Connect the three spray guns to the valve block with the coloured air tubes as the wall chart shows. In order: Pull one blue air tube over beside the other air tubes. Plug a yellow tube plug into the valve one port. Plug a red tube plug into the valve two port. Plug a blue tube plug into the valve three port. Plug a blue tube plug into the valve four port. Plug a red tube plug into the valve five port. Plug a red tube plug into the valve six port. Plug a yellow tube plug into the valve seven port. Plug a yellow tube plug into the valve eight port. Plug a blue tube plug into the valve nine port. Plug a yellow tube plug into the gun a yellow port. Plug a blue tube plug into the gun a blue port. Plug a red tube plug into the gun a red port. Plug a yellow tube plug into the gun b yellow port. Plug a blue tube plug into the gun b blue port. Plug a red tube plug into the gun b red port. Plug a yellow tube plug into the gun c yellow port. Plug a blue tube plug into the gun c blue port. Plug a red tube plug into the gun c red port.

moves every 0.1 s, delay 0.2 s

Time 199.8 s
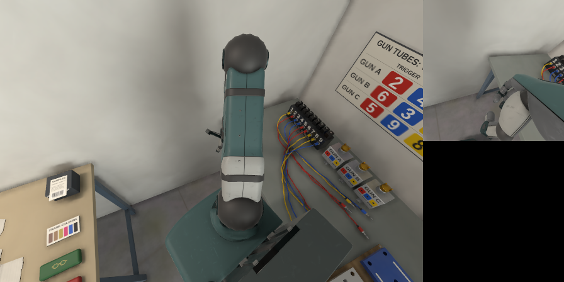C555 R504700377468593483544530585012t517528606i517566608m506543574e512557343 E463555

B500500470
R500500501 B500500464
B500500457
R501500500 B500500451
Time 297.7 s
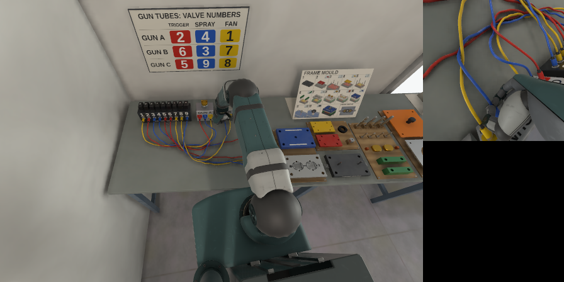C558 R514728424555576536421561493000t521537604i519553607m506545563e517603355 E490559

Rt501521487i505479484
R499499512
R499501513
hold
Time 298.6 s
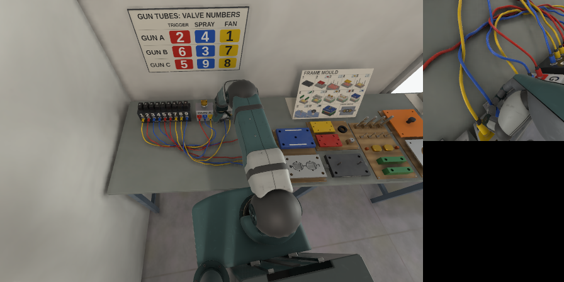C558 R514727425555576536421560494000t520537604i519553607m506545563e517604354 E490559

hold
R500498514
hold
R499498510
R499498505
R499498501
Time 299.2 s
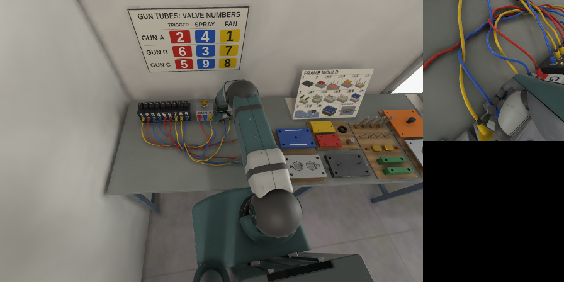C558 R514727426555576536421561494000t520537604i519553607m506545563e517604354 E490559

R499499497
R499499496
hold
hold
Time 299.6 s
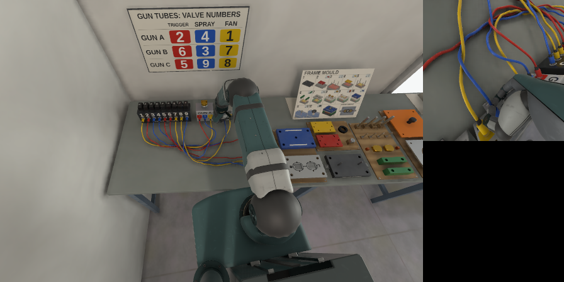C559 R514727424554575537420560495000t520537605i519553608m506545563e517602352 E490559

R499500499t501522486i505479483
R499500500t500515491i503486488m500500502
Rt499502498i501500496m500500505
R498499499t498492502i499511499m500497509
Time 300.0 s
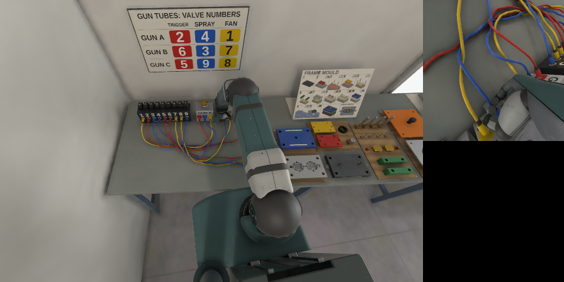C559 R514727424555575537420560495000t520537605i519553608m506545563e517602353 E490559

R494493495500499500500t498490501i498513499m500498508
R491485489501499501500t498490501i498512501m500500506
R493475480503504502500t499496500i499504501m500501503
R499471471505510504500
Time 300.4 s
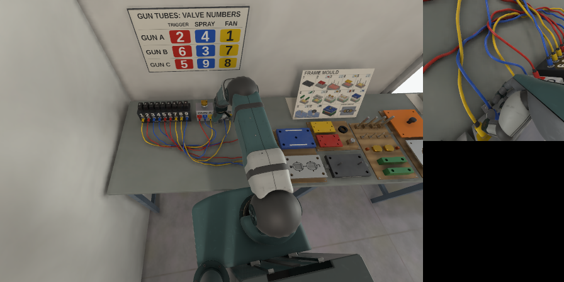C559 R512724422554575538420560494011t517528606i518566607m506543573e516598352 E490559

R514478467507517507500t500501500
R528489466508523508500
R537498468508525509500
R539501469507525509500
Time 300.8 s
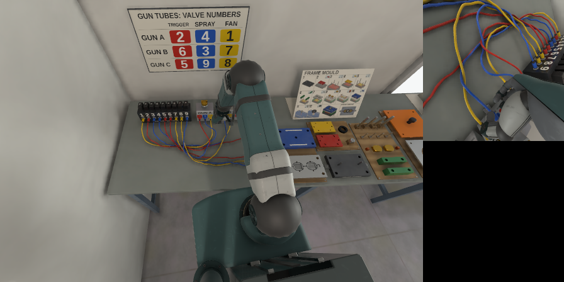C559 R516715409555577533417552518012t517527606i517566608m506543574e518582347 E490559

R540502470507525509500
R540501470508525509500
R540502470509525509500
R540502471509524509500
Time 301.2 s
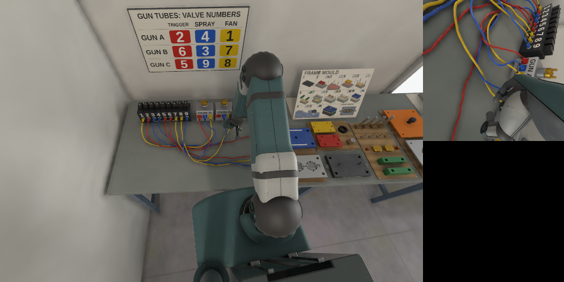C559 R532716396555581521424538553012t517527606i517566608m506543574e528577346 E490559

R540502472509524508500
R539502472509524509500
R539504471509524509500
R539506471509524508500
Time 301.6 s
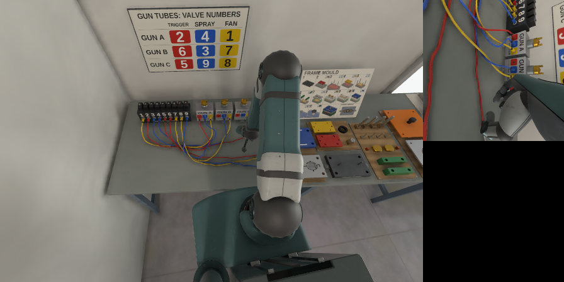C559 R547717383550586514444520581012t517527606i517566608m506543574e539577346 E490559

R538512472508522507500
R534517474508520506500
R527517479506515504500
R518513486504510502500
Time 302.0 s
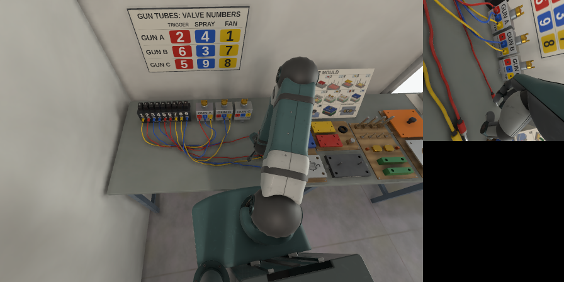C559 R562721372544589509472504596012t517527606i517566608m506543574e552583346 E490559

R510507493
R504503497
hold
R501500500500500500500
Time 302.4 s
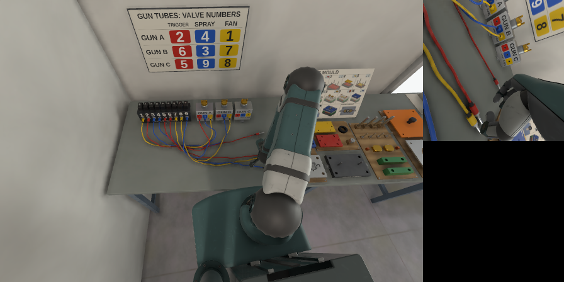C559 R566725368543590509481500598012t517527606i517566608m506543574e557588346 E490559

R500501500
R500505501
R499510502
R499513502500500501500
R498514502
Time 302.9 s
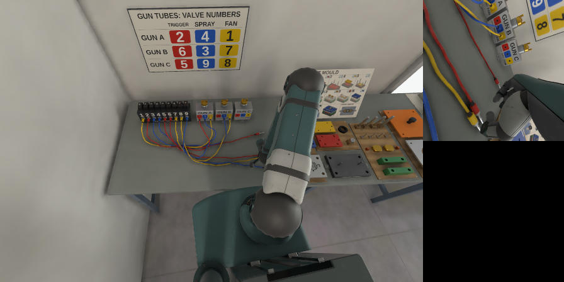C559 R567726368543590508481500598012t517527606i517566608m506543574e557591347 E490559

R499514502
R499513502
R499511504
R498508507500499500500
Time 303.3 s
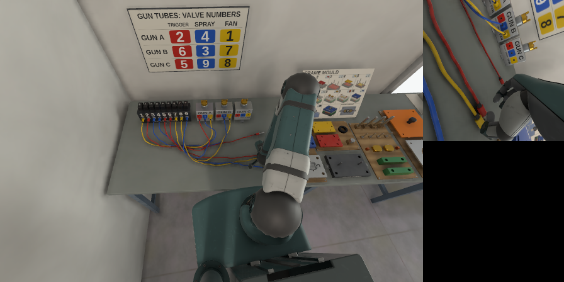C559 R566732369542590508481500598012t517527606i517566608m506543574e557596348 E490559

R498506510
R498504512500498500500
R498507511
R498509509t502501501
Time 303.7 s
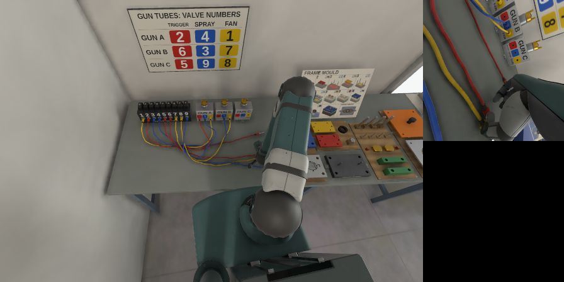C559 R566735372542590509480500598012t516527606i517566608m506543574e556598350 E490559

R499508506
R499505501500500500500t503505501i501495500
R499505501t502505500
Ri501495500
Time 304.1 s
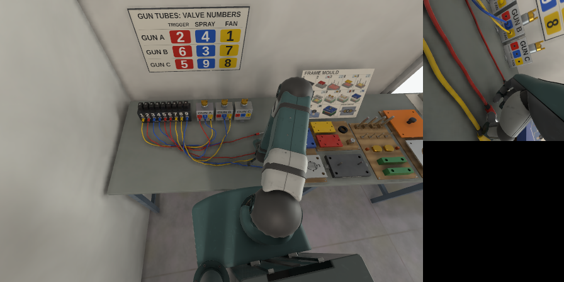C559 R566736375542591508479501598012t516528606i517566608m506543574e556599350 E490559

Ri500495500
Ri500495500
Rt501501501i500495500
Rt501500499i501498499
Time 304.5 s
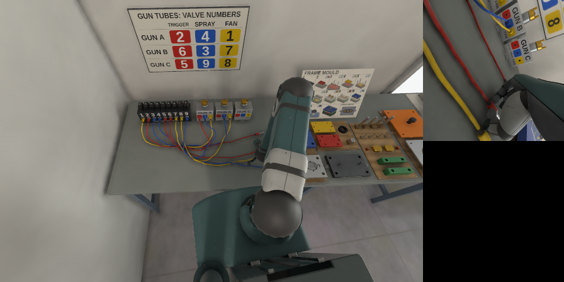C559 R566737375542591508479501598003t517533606i518559608m506543574e555600350 E490559

Rt501504497i501496497m500500497
Rt501507496i501494496
Rm500500497
Rt500508497i501491496m500500497
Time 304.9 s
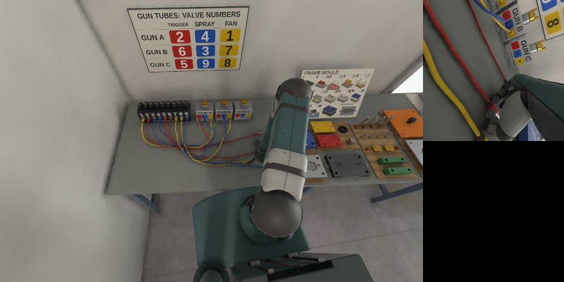C559 R565738375541591509478500598002t518533605i519558607m506543572e555600350 E490559

Rt500505498i501494497m500500497
Ri501493497m500500497
Rt501506497i502492496m500500497
Rt501507497i502491496m500500497
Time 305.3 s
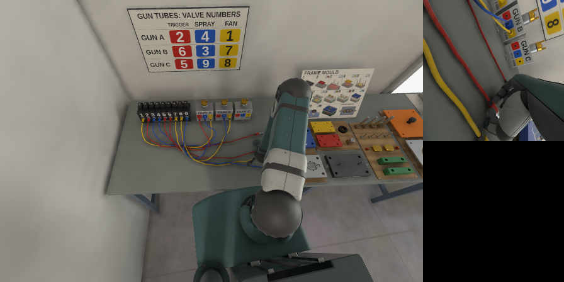C559 R565737375541591509478500598002t517534606i518558608m507543569e555600350 E490559

Rm500500497
Rm500500497
R500499499t500509495i501490494m500501498
R500491499t501512493i502487492
